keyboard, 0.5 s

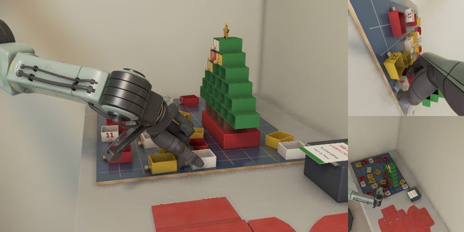R 35 326 729, 69 71 17, -23 0 97, 28, tips 20 23 149, 20 89 150, 8 52 90, -13 48 79. Base. Camera 363, 0 31 95, 100 1 0

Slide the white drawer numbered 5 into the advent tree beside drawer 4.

> f2 x7 thumb -1 2 0 index 0 -4 0
